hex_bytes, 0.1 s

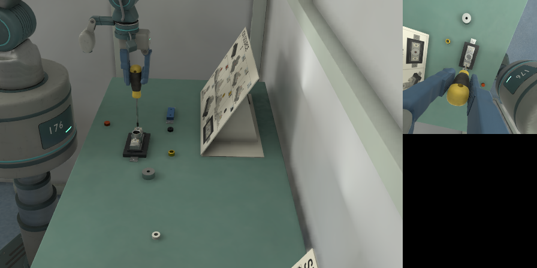R -191 567 1190, 0 100 0, -100 0 2, 31. Camera 1601, 1 53 85, 100 -3 0

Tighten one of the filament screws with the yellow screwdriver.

8087F97FF7ED7FF7AEFFF
